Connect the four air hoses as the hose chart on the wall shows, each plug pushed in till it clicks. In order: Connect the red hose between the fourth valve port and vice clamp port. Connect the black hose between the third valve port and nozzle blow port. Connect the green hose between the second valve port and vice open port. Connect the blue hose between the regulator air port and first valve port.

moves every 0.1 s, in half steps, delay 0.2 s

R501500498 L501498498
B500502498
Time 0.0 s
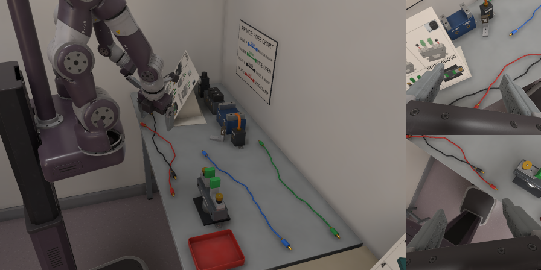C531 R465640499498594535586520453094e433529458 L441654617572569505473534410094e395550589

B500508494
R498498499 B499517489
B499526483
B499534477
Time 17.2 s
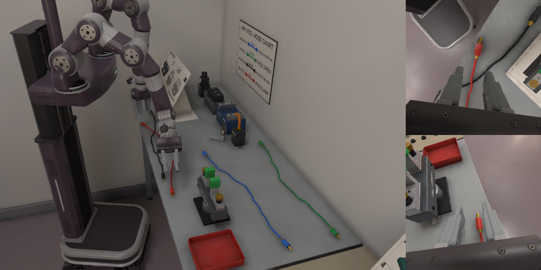C531 R474701505513561422401499483032e441603552 L430703628498600502577500564035e433577625

L500508500
R499498502
L499500502500500500500
hold
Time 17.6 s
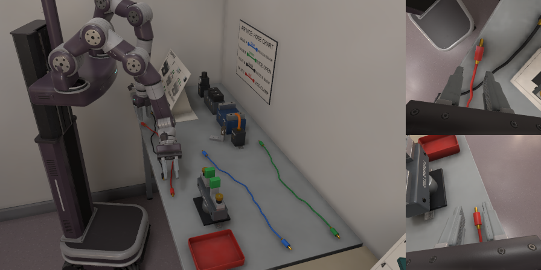C531 R474706505513562422401500483032e441606552 L430708628498600502576500565035e434581625

L500498500
L498498499
hold
R497496501
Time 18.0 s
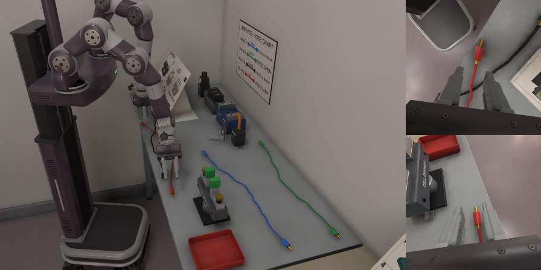C531 R474706505513562422401500483032e441606552 L430708628498600503576500565035e434581625

hold
hold
hold
R499512502 L497512509
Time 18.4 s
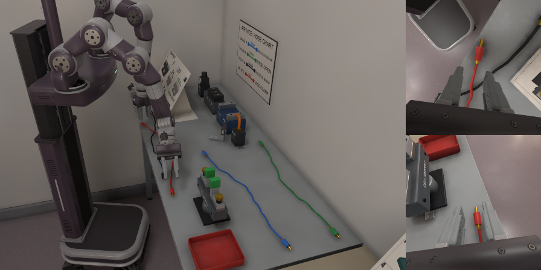C531 R474705505513562422402500483032e441605552 L430708628498600503576500565035e434581625

R498526499 L494526517
R498542499501498498500 L489542524
R499548497 L489548524500498500500
R499546497 L489544517
R499534497 L492536510
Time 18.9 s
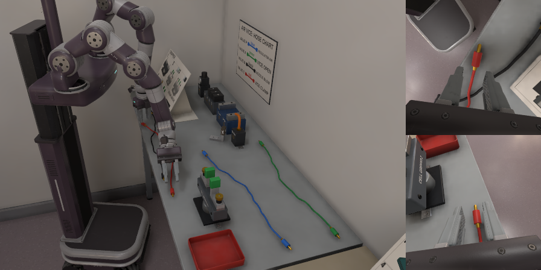C531 R474713505514562423402500482032e441613552 L429716632497600502576501565035e438589627

R499522497 L494522506
R498510499 L497510503
R498502499
hold
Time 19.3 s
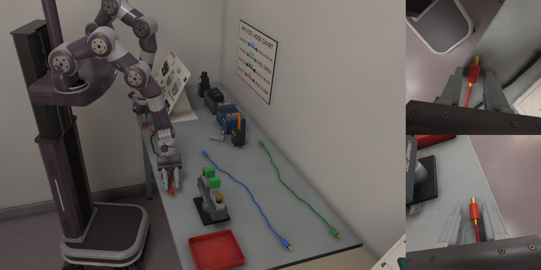C531 R474719504514562423402500482032e441619551 L428721633497600503576500565035e439595628

hold
hold
R497498501500500500468 L498500499500500500465
hold
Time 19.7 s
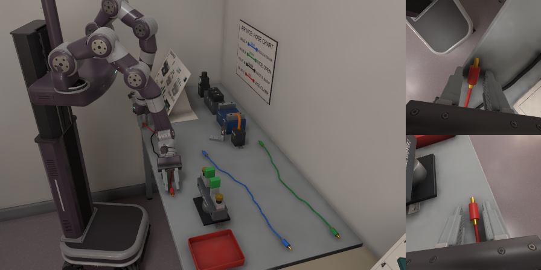C531 R474719504515562423402501482032e441619551 L428721633497600503576500565035e439595628

hold
hold
R499490502 L499490502
R499476502 L500476500
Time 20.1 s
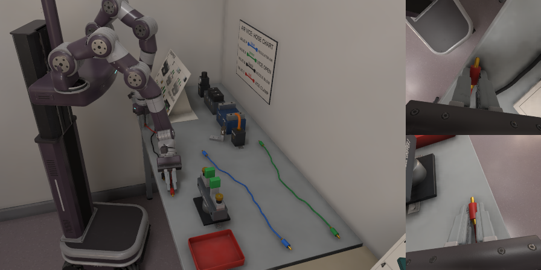C531 R474719504514562423402500482014e441619551 L428722633497600503576500565015e439595628

R497460503 L499462497
R496448505 L497450497
R496446505 L499446497
R497452503 L499454497
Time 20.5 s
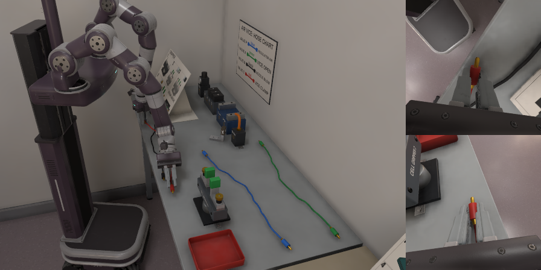C531 R474712505515562423402501481014e441612552 L428714633498600503576500565015e437588628

R499466502 L499470497500500500500
R499484502 L501486498
hold
hold
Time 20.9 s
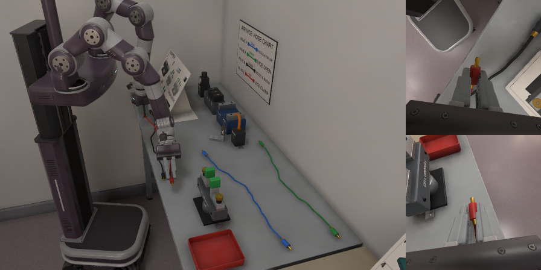C531 R473705505515562423402501482014e441605552 L428708632498600502576500565015e435581628

hold
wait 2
L497498503
hold
hold
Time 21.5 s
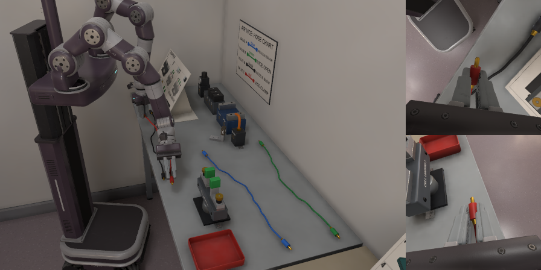C531 R473705505514562423402500482014e441605552 L428708632498600503576500565015e435581628

hold
R508480507500494500500 L515482501
R519460518501488498500 L532462499
R530440530503482499500 L552442497497500501500
R533432538503478499500 L562434493497502501500
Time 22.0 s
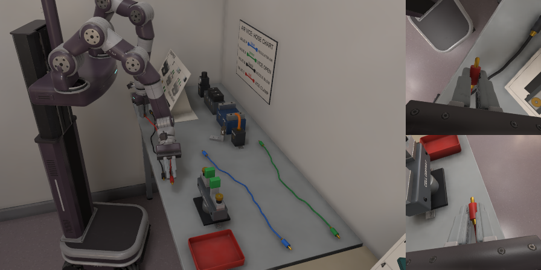C531 R476702507518562424403501478014e440602553 L431704632498600502576500565015e435577630

R531440537503480499500 L557442491499504502500
R523454532501484498500 L545456488499506502500
R519462530501484498500 L539464486500506500500
R517464530503484499500 L537464486500506500500
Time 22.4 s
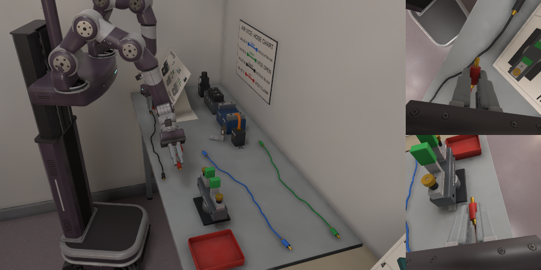C531 R481691513528563428406502466014e437591556 L442694631497600501577502564015e435566632

R515466529503486499500 L533466486500506500500
R513470528501488498500 L527472489500506500500
R511474529501488498500 L524476492500506500500
R511474529500488500500 L524476492500506500500
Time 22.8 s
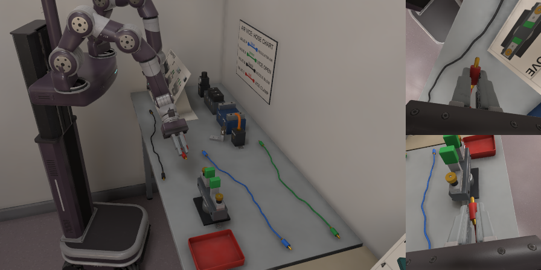C531 R486683520537563432411504455014e435585558 L450686627497600501580502560015e433562632

R509474529502488501500 L525474490500506500500
R509474527503488499500 L525474490500506500500
R512470538501484498500 L536470489500506500500
R520458567501472498500 L557458491500508500500
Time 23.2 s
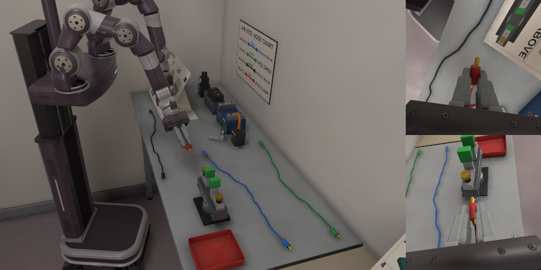C531 R488679525542564436415504448014e432580560 L455682626496600501582502557015e433559632

R529446596503462499500 L573448492502510501500
R528446610503460499500 L580446501502508501500
R527452614502458501500 L579452510502506501500
R526458618500458500500 L577458515502504501500
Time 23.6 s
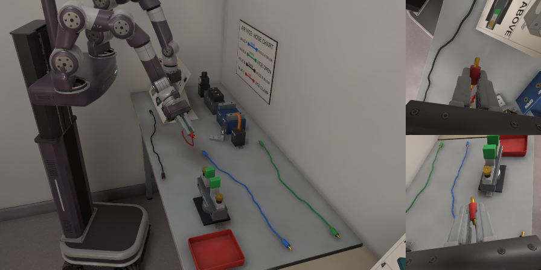C531 R494669543557564449430506429014e427572566 L470672624495600502586503551015e434557633

R525464620501458498500 L576466519503504499500
R522476621503458499500 L572476524503504499500
R521488625503458499500 L568488531503504497500
R518500626500460500500 L563500538505502498500
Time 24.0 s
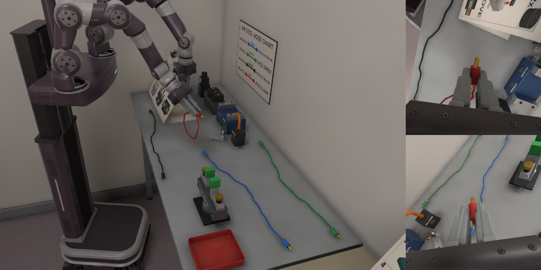C531 R499662568570564468454506412014e423568572 L486665628494600504588503548015e440559636

R517508625500460500500 L557508542504502499500
R517514625501460498500 L555514543504502499500
R513522622501462498500 L551522546507502498500
R510534619499464497500 L546532549507502498500
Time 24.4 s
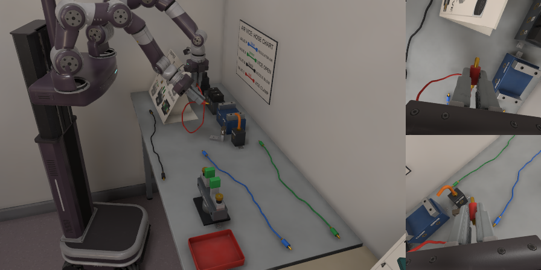C531 R504664593576563488480505402014e423572580 L499666636494600507588502547015e447566639

R507550609499464497500 L537546552507502498500
R504570595499466497500 L521562552507502498500
R501586581498470499500 L509576552509500499500
R498596570498472499500 L500584553509500499500
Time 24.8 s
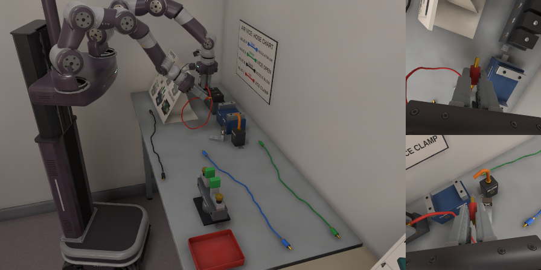C531 R506672614578563503501504400014e426584588 L507673645494599511589500546015e454578643

R497600563499474497500 L496588552508500501500
R501602556499476497500 L495592549506500500500
R504598548499478497500 L495592543507500498500
R510586538499484497500 L494586530e525560513
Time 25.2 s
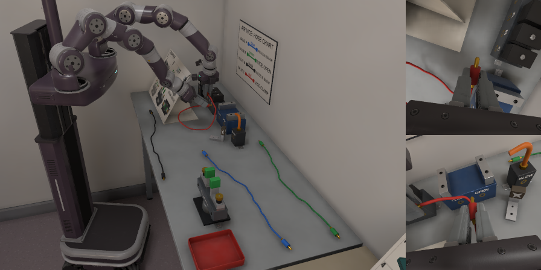C531 R507695630576562517522501402014e429604594 L508693658493598516589499546015e458592648

R512568526499490497500 L494572517504500499500e527544508
R512548515501494498500 L495554507e517538500
R506530506 L495536502
R502512501
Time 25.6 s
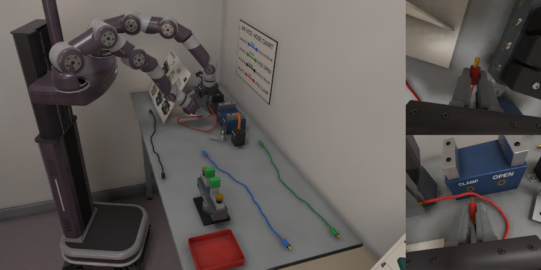C531 R510710636575562523530499405014e430621595 L508709663492598519589498546015e463603650

R499500497
hold
hold
hold
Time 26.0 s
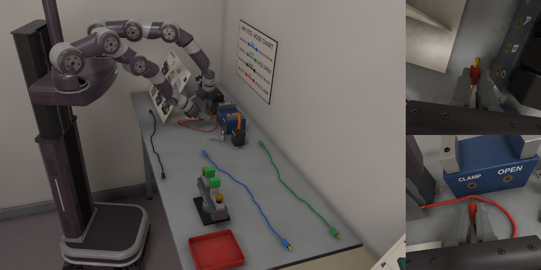C531 R511712637575562524530500405014e430624595 L507711663493598519589497546015e463604650

hold
R499498497 L498498495
R499498496
hold
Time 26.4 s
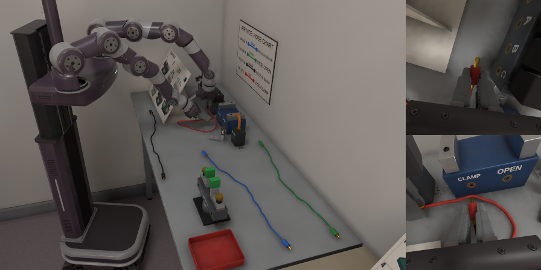C531 R511712636575562524530500405014e431624595 L507711663493598519589497546015e463604650

R497498497
hold
hold
hold
hold
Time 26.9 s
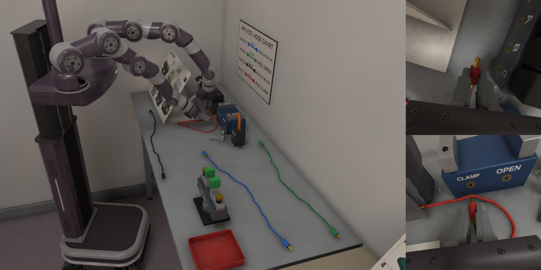C531 R511712636575562524530500405014e430624595 L507711663493598519589497546015e463604650

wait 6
L500496500499518502500
L499494504498540506500
L498492506497558508500
L497492508497572509500
L497492509496582511500
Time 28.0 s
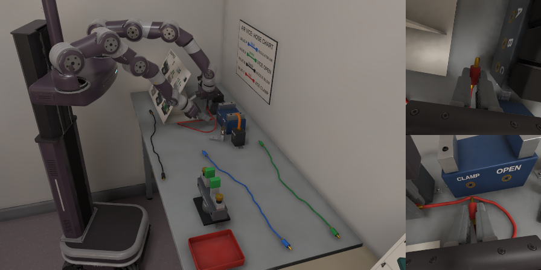C531 R511712636575562524530500405014e430624595 L507711664495598520599502516015e463603650

L497492509498586512500
L493492508498588512500
L491492507500588513500
L489494507500588513500
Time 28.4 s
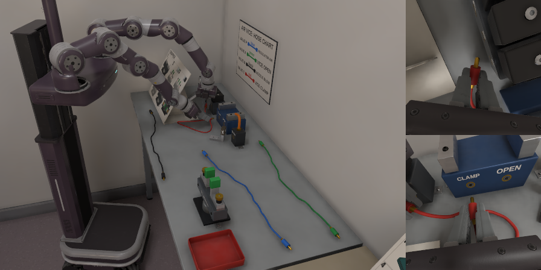C531 R511712636575562524530500405014e430624595 L507709666499598519589510455015e463600652

L488496509500586513500
L489506507500576511500
L490514505501564509500
L490522503502546507500
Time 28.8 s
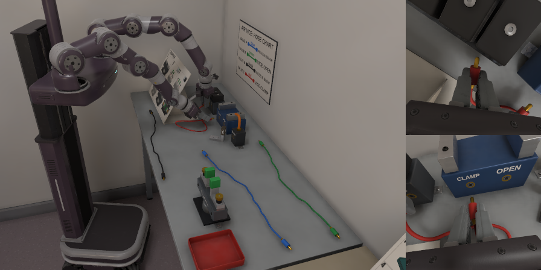C531 R511712636575562524530500405014e431624595 L505710668502598519554515417015e462598653

L493522502501530504500
L494512500499516502500
L496502499500506500500
hold
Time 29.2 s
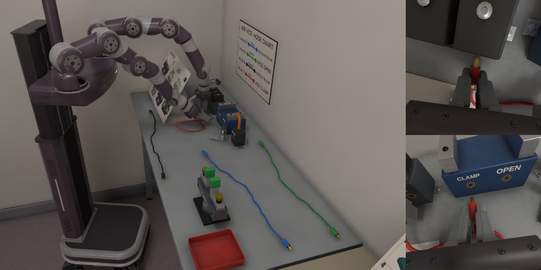C531 R511712636575562524530500405014e431624595 L504714668503598519530517406015e462600654

hold
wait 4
R510496502 L501496498
R521494506501500498500 L504496499
R525494507 L504496499
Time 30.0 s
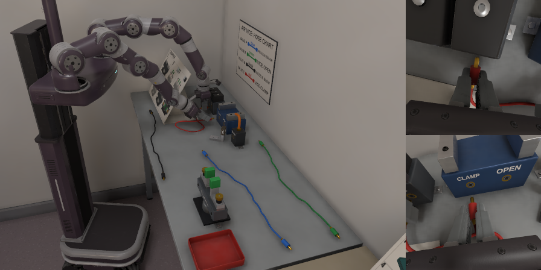C531 R512712636575562524530500405014e431625595 L504714668503598519530517406015e462600654

R521496506 L503498499
R514496503 L503498499
R508496501 L504496499
R506496500 L506496502
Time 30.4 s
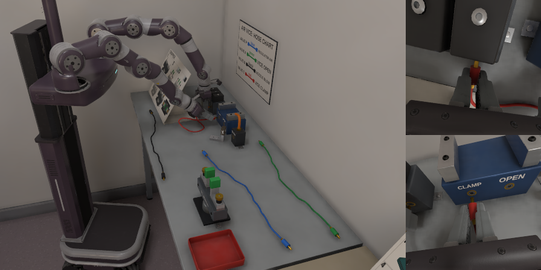C531 R516712638575561524530500405014e433627596 L506714669503598519530517406015e462601654

R508498501 L508498503
R508498501 L508498503
R506498500 L508496501
R506498500
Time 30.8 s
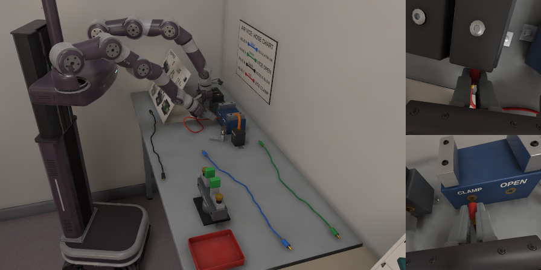C531 R519711638575561524530500405014e434628596 L507714669502598519530517406015e462603654

hold
hold
hold
hold
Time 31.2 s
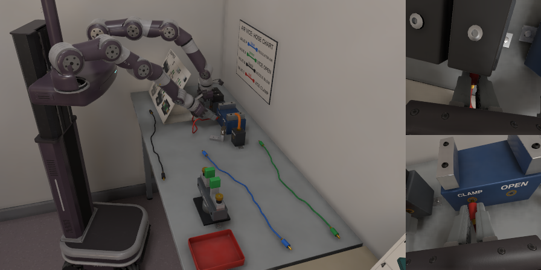C531 R519711639575561524530500405014e435628596 L508714669502598519530517406015e462604654

hold
hold
L506496502
R506496500 L508496501
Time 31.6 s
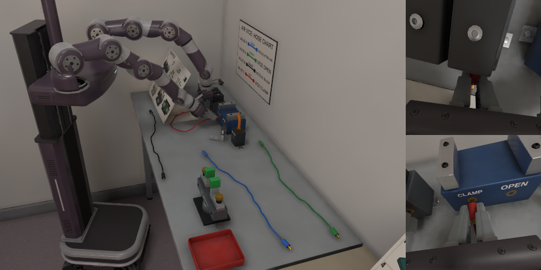C531 R519711639575561524530500405014e435628596 L508714669502598519530517406015e462604654

R510496502 L512496502
R518496504 L519496505
R519496505506502500500 L523498506495500496500
R523494506513502500500 L527498508488500493500
R525494507516500502500 L529498508484500492500
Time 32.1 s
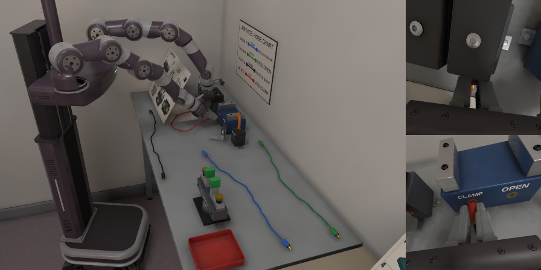C531 R520712639575562524530500405014e436629596 L509714670501598518530517406015e462606655

R528494506516500502500 L531498509486500491500
L527498508492500493500
hold
hold
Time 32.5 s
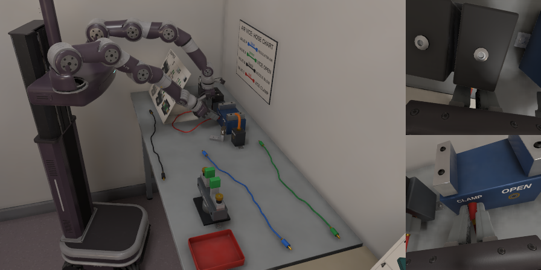C531 R521712639572562530530511405014e435633592 L510714670504600508530506405015e462607659

R510494502 L514498503
R503494499 L503498499
R499496497 L498498499
R497496497501502498516 L496498499501500498516
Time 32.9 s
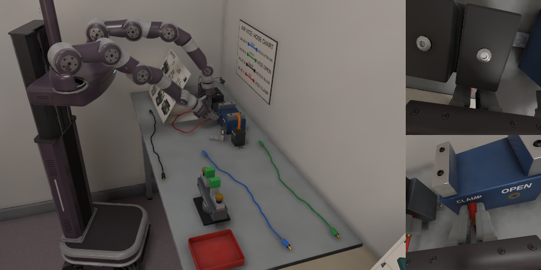C531 R521711639573562530530511405014e434633592 L510714670505600507530505405015e462605659

hold
hold
hold
R494494498 L497494497
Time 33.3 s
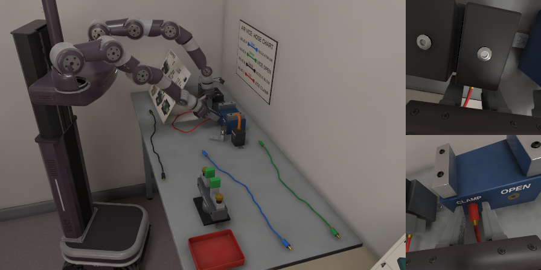C531 R522711639573561530529511405030e434632592 L510714670506600507530505405031e462604659

R489486496 L493484495
R481474493 L489470494
R474462490 L485458495
R472456490 L483450494
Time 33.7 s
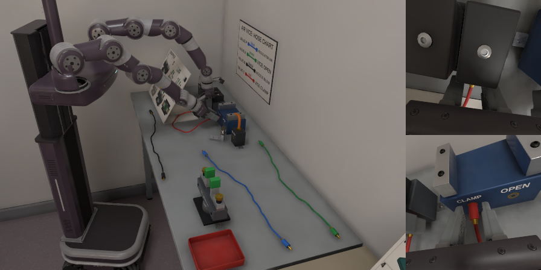C531 R520710639573561530529511405030e432630592 L510713670506600508530505405031e462600659

R474460489 L485454495
R478468490 L487464495
R488482493 L492480497
hold
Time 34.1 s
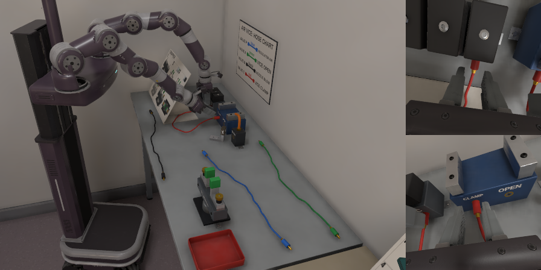C531 R515702637574561530529511405030e429621590 L507704669506600508530505405031e461590658

hold
hold
R487496476504508501500 L497472497
R477496451506520502500 L497442497
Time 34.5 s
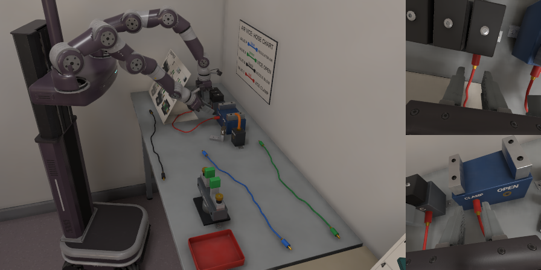C531 R514701637573561530529511405030e429620590 L507702669506600507530505405031e460590658

R468496425508532503500 L497412497
R461500407509540505500 L496394499
R455500394509546505500 L496382499
R453500389507550505503 L496376499
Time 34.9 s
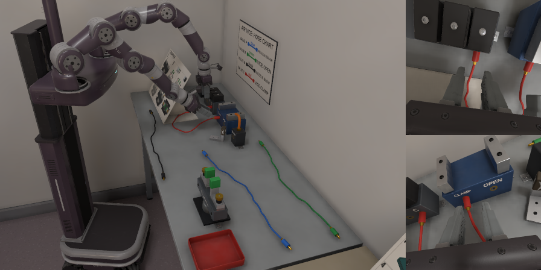C531 R509701626576561520514515402030e424614587 L506690669506600508531505405031e457577658

R452500387505550504500 L496374499
R450500386502552505500 L492374497500496500500
R450502384500554506500 L477376498500484500500
R448502384500554506500 L458382500499468502500
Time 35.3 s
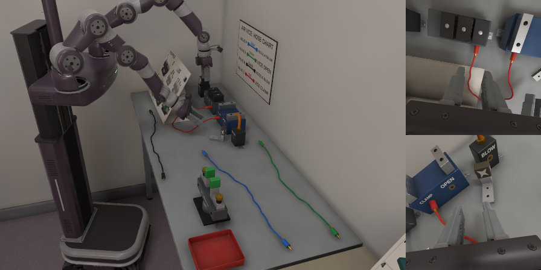C531 R499701604577563497480521404033e420607583 L506664669507599508531505405031e448560657

R446500385498552506500 L430402500499446502500
R446500385496554505500e509478493 L404424500500428500503e461458496
R446500385494554506500 L386446497500418500500e418432492
R444500384492554505500 L376462496499416497500
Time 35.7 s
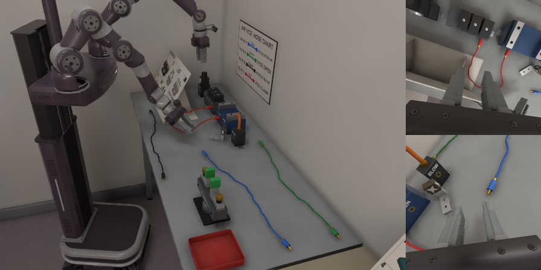C531 R489701581568567470446519418033e420602580 L496643669505599509557505418031e434545655

R441498385491554507500 L373480492499416497500
R439500387488554509500 L372498490500418500500
R441500387488552509500 L373514486500420500500
R442504390487550508500 L376526485500424500500
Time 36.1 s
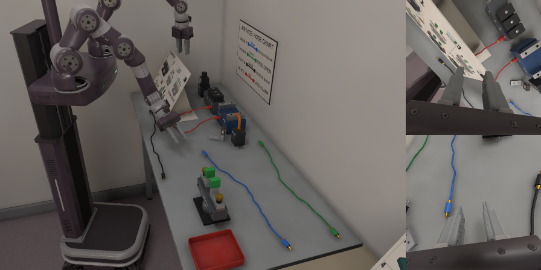C531 R475701555546567442416511446033e423600577 L468637668501599510595502470034e416533653

R447512404488544509500 L381540482500428500500
R457516425489536507500 L387552483500434500500
R468518446492526505500 L405574485500446500500
R481516465494518504500 L428594489500460500500
